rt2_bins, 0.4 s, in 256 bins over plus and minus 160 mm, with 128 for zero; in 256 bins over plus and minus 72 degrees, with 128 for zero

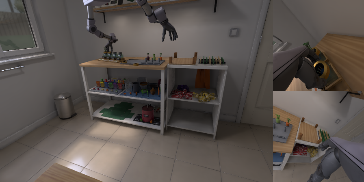R 354 -517 1131, 0 0 -100, 100 0 0, 96, tips 15 -12 123, 26 105 124, 5 106 125, -16 106 122, -40 102 103. L 308 484 973, 0 -1 -100, 21 -98 1, 52, tips 15 -12 124, 23 -79 126, 5 -79 125, -11 -40 61, -27 -38 56. Base. Camera -645 -1408 1206, 54 75 -37, 80 -60 -6

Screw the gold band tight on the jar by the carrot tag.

0 128 128 128 128 128 128 0 128 128 128 128 128 128 128 128 128 128 128 128 128 128 128 129 128 127 128 127 41 157 128 128 128 128 128 128 128 128 128 128 127 126 128 128 126 128 128 128
